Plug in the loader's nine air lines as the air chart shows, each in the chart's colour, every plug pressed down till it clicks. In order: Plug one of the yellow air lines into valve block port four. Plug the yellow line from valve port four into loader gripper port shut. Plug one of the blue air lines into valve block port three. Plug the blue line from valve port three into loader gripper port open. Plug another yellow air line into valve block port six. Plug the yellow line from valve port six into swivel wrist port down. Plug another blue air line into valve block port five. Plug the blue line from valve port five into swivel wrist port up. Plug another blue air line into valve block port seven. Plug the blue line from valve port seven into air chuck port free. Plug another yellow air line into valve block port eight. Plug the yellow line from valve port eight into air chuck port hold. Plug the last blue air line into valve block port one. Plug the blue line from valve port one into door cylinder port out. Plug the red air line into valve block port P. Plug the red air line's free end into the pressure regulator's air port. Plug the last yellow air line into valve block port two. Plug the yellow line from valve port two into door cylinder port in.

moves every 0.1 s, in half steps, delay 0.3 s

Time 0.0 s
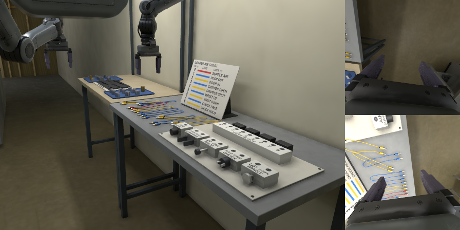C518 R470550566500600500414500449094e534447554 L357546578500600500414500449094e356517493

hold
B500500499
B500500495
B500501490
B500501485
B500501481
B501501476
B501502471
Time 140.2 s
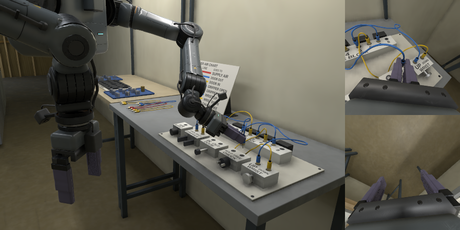C518 R453579365500600500522500597094e401476326 L561591454585550485483500401011e516506530

hold
hold
hold
hold
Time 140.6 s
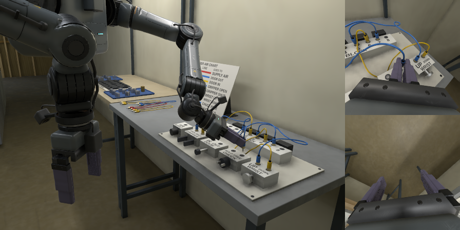C518 R453579365500600500522500597094e400476326 L561592454585550485483500401011e516506530

hold
L500508502
L500516502
L498518500
L500516500
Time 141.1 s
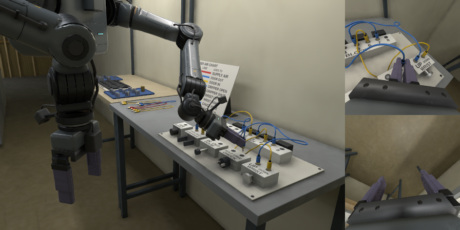C518 R453579365500600500522500597094e400477326 L561592454585550485483500401011e516506530

L500514500
L498516500
L496518501
L496522501500500502500
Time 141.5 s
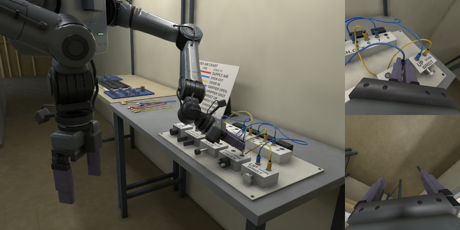C518 R453579365500600500522500597094e401476326 L561596454585550485483500401011e515507528

L494524501501502504500
L492526501
L492524501503502506500
hold
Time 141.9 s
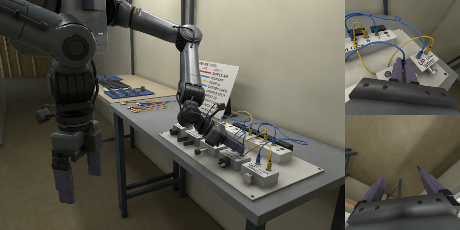C518 R453579365500600500522500597094e401476326 L561598454586550486484500401011e515508527

hold
L496510501500500502500
L498504500500500500511
L500502500
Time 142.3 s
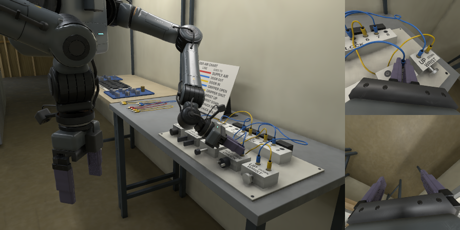C518 R453579365500600500522500597094e401476326 L561599454586550485483500401011e515509526

hold
hold
hold
hold
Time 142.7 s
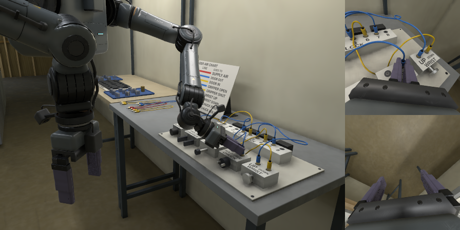C518 R453579365500600500522500597094e400477326 L561599454586549485483500401012e515509526

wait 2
L477486506
L453468512
L449454525500502502500
L453444536501502506500
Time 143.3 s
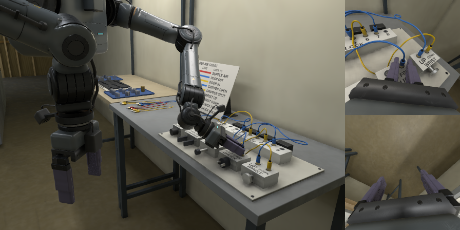C518 R453579365500600500522500597094e400477326 L559598454586550485483500401022e515508527

L460434553502502510500
L463436569502504514500
L466452587505504517500
L467474599505502519500
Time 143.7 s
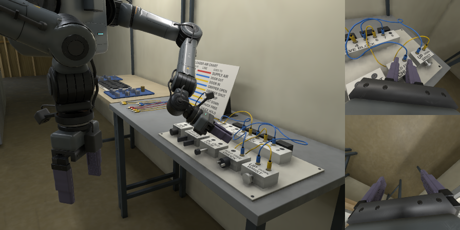C518 R453579365500600500523500597094e400477326 L548586462583554484482500402022e515505543

L468490604505502519500
L471496606504502522500
L471498608504500524500
L469500608506500523500e442466589
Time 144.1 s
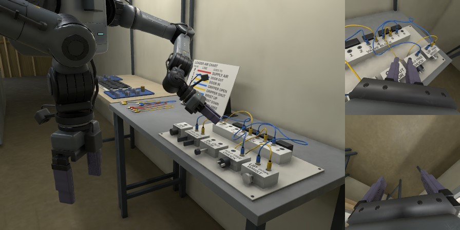C518 R453579365500600500522500597094e400477326 L540579482574565484479500402022e507504570

L467502607506500523500e438458581
L465504607506498525500
L459508606506496527500
L456510604506494527500
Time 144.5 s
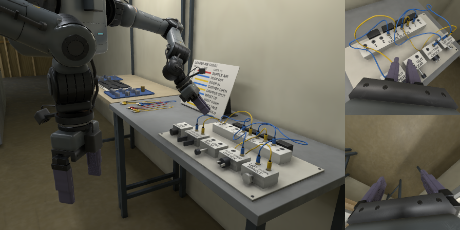C518 R453579365500600500522500597094e400477326 L533578506562578486479500402022e494496590

L454510605506492527500
L452510603505492530500
L450512601505490530500
L447512600505490530500
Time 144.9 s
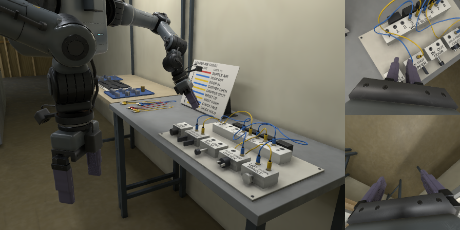C518 R453579365500600500522500597094e400477326 L523580529545589492483500402022e477489604

L443514598505488532500
L441514597503486532500
L439514595503486532500
L434514592502484534500
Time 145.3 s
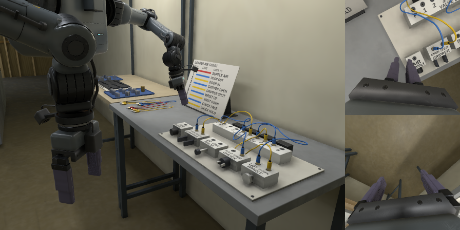C518 R453579365500600500522500597094e400477326 L511583551524597498490500400022e461485612

L432516590502482534500
L431516588499482533500
L429516585499482533500e467496507
Re502496500 L428516581497482533500e472500505
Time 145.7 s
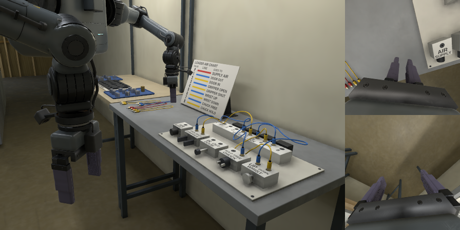C518 R453579365500600500522500597094e400477326 L497586571499600500503500400022e449482614

L427516577495480531500
L425518573495478531500
L424518571495478531500
L426518569495478529500
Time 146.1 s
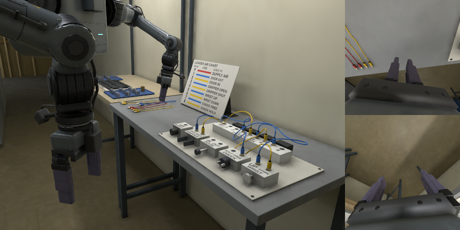C518 R453579365500600500522500597094e401476326 L481589589475597495517499402022e442480615

L424518569492478528500
L424520567490478528500
L431530560490480526500
L439540550491482522500
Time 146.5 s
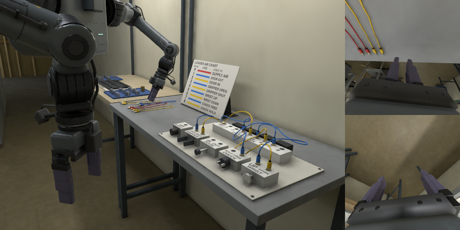C518 R453579365500600500522500597094e401476326 L464593604456588484534500406022e443480615

L451542536492484515500
L464536526496488511500
L482520513
L495506505
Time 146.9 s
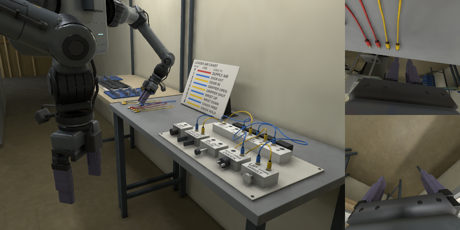C518 R453579365500600500522500597094e401476326 L450601615445578470548500412022e452485614

L500502500500500500500
L500500500
hold
hold
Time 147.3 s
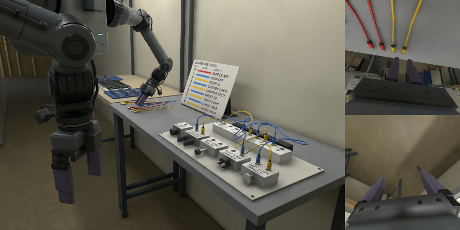C518 R453579365500600500522500597094e401476326 L447604617444577468550500413022e455487613

hold
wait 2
L502522500
L502544500
L502546500500498500500
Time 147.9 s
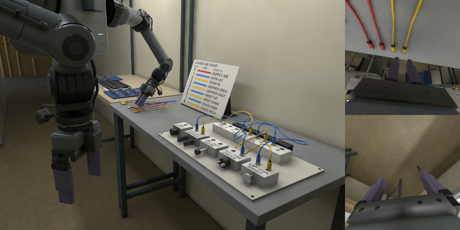C518 R453579365500600500522500597094e401476326 L447604617444577468550500413022e455487613

L500536500
L500518502
L500506500
hold
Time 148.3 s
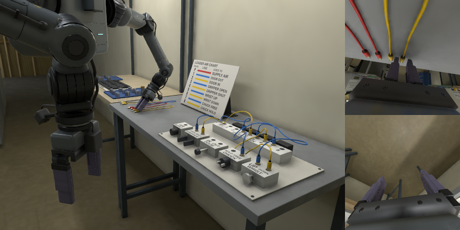C518 R453579365500600500522500597094e401476326 L448613617444576467551500414022e461493611

L500502500500500498478
hold
hold
hold
hold
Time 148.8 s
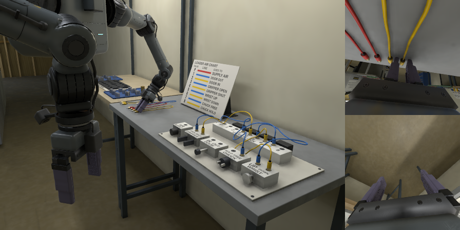C518 R453579365500600500522500597094e401476326 L448613617445577467551499414022e461493611

hold
hold
hold
L509476490502506498500
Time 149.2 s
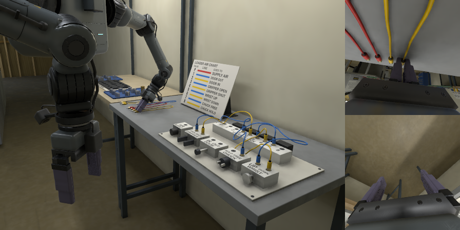C518 R453579365500600500522500597094e401476326 L448613617445577467551500414011e461493611

L519446481503512495500
L526428473505516491500
L533426464504518489500
L542438447506524487500
L552454433505530483500
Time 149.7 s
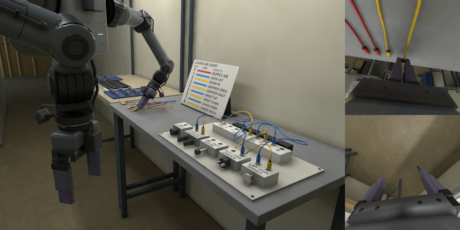C518 R453579365500600500522500597094e401476326 L451603614446580474544500410011e453485614

L557468426505532479500
L557476426505530479500
L557478426505530479500
L559478426502530477500
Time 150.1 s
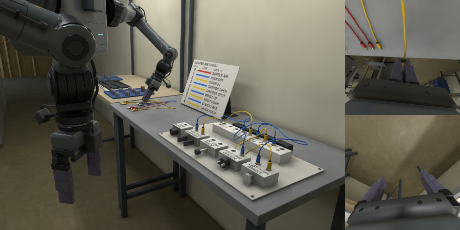C518 R453579365500600500522500597094e401476326 L462593600453587488524500403011e444479615

L560476423500530476500
L560476419498530476500
L561476415498526476500
L562478411498524476500
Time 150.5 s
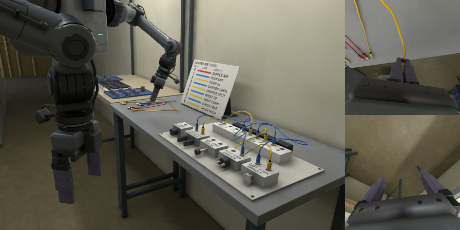C518 R453579365500600500522500597094e401476326 L475588584468595500501500400011e447480615

L562478407496522474500
L560478407494518475500
L560478407494516475500
L561478405494516475500
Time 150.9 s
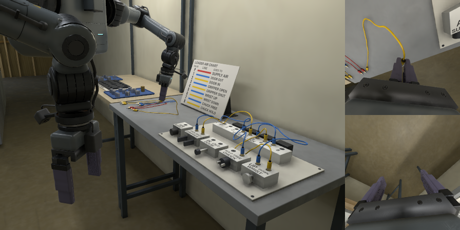C518 R453579365500600500522500597094e401476326 L489582564486599503482500402011e456483613

L563478405492514475500e568510471
L563480405492510477500
L568482408492506477500
L568486410492504477500
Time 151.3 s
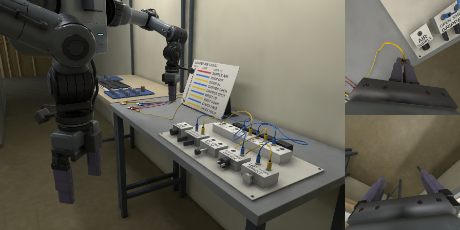C518 R453579365500600500522500597094e401476326 L503578544505600499471500404011e470486608

L571486411492500475500
L575486411490498475500
L575488413490496477500
L575490415492494477500
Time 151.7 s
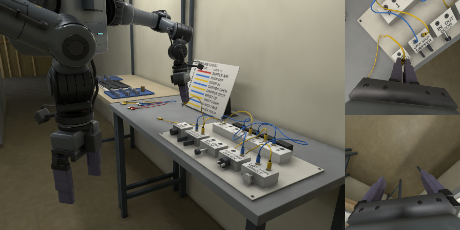C518 R453579365500600500522500597094e401476326 L518574524523597493468501405011e486489598

L578490416494492477500e560512433
L580492420494490477500e555508430
L585494425494486479500
L588496429494484479500
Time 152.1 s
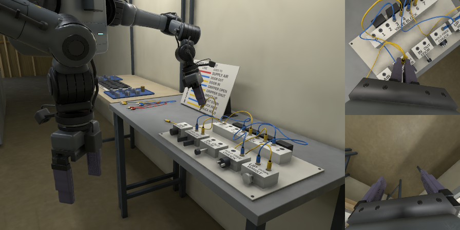C518 R453579365500600500522500597094e401476326 L535572505539591489472500404011e500493584

L590498433494482479500
L593500438496478478500
L594500440499476480500
L594500442499476480500
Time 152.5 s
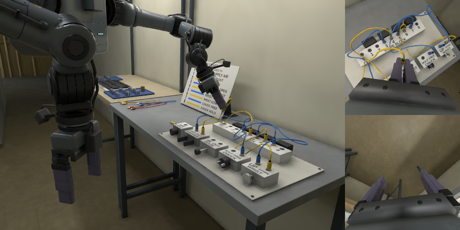C518 R453579365500600500522500597094e401476326 L555571489555583491484500401011e510496568

L594502444499476480500
L594504444501476480500e517506396
L591512447501478480500
L581522452501480482500
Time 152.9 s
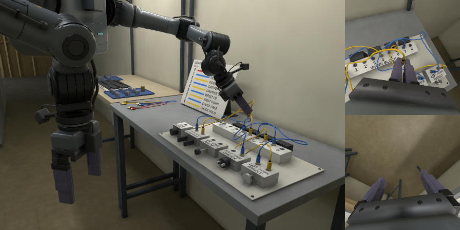C518 R453579365500600500522500597094e401476326 L575571476567574501502500400011e516499547

L556544469502486488500
L532562483501492492500
L513574496
L506576501
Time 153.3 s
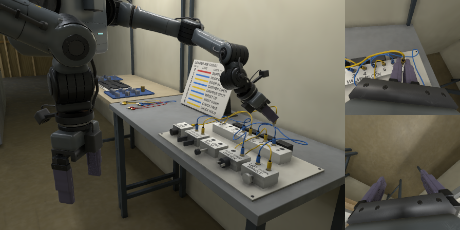C518 R453579365500600500522500597094e401476326 L592577466575565513517500401011e517503526

L511562508
L520540513
L529520518
L531506515
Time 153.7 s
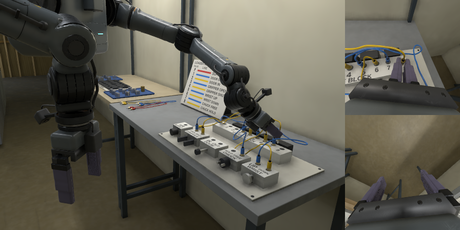C518 R453579365500600500522500597094e401476326 L595591465576564514519499402011e514509519

L520502509
hold
hold
hold
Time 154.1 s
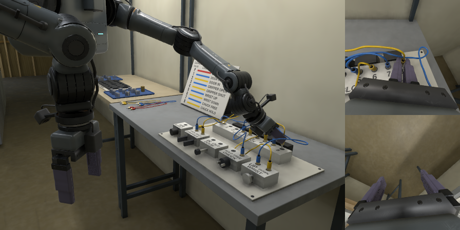C518 R453579365500600500522500597094e401476326 L601594468576564514518499402011e513510517

hold
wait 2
L500504502503500491500
L500506502505500483500
L498508500504500487500
